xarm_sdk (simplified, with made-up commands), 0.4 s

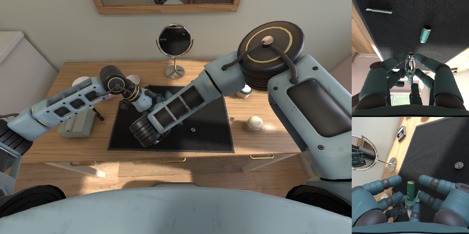R 441 9 141, 74 -32 -59, -67 -36 -65, 27, tips 19 -22 110, 19 22 109, -19 22 109, -19 -22 109. L 431 68 122, 5 -52 -85, 99 11 -1, 14, tips 19 15 130, 19 -15 130, -19 -17 130, -19 16 130. Base. Head 0 60. Camera 120 1 618, 49 0 -87, 0 -100 0
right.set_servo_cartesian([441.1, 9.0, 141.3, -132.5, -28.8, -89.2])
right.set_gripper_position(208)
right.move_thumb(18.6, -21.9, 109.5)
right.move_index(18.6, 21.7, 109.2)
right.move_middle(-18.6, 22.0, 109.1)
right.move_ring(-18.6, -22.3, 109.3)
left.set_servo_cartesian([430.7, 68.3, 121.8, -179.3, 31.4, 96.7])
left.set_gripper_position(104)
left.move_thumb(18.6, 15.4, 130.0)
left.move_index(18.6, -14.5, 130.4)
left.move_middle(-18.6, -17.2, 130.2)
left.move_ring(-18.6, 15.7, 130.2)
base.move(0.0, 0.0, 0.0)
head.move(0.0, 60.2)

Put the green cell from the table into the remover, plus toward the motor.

right.set_servo_cartesian([412.2, 0.1, 179.4, -132.5, -29.1, -89.2])
right.set_gripper_position(207)
right.move_thumb(18.6, -21.9, 109.4)
right.move_index(18.6, 21.0, 109.4)
right.move_middle(-18.6, 22.1, 109.0)
right.move_ring(-18.6, -22.4, 109.2)
left.set_servo_cartesian([430.5, 69.9, 122.6, -179.2, 31.9, 96.7])
left.set_gripper_position(1)
left.move_thumb(18.6, 0.2, 123.9)
left.move_index(18.6, 13.4, 114.4)
left.move_middle(-18.6, 11.0, 116.1)
left.move_ring(-18.6, -14.9, 112.7)
base.move(-0.1, 0.1, 0.0)
head.move(-0.1, 60.2)
